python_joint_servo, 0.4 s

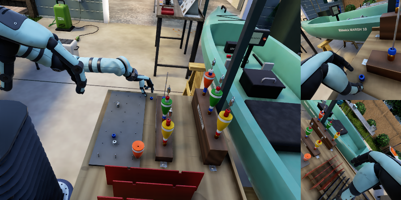R joints 146 91 -99 123 -108 96 -149, 407 -228 446, 0 0 -100, 100 0 0, 81, tips 13 -10 103, 18 89 104, 3 90 105. L joints 38 33 -17 75 36 -64 90, 657 292 27, 32 -38 -87, -76 -65 0, 21, tips 13 -17 105, 13 -64 105, 5 -37 62. Torso joints 240. Base. Camera 515 -477 616, 15 76 -63, 99 -14 7
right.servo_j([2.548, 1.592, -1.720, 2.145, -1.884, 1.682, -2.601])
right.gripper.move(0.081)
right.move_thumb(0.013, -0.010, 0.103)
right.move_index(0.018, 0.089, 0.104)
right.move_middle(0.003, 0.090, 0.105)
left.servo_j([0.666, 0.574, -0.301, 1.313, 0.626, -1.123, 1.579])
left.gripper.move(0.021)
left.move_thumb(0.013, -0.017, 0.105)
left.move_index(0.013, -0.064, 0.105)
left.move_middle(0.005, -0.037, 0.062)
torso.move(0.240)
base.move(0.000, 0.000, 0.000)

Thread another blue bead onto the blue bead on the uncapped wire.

right.servo_j([2.549, 1.592, -1.720, 2.146, -1.884, 1.683, -2.601])
left.servo_j([0.707, 0.533, -0.327, 1.195, 0.578, -1.037, 1.554])
left.gripper.move(0.010)
left.move_thumb(0.013, -0.024, 0.105)
left.move_index(0.013, -0.058, 0.105)
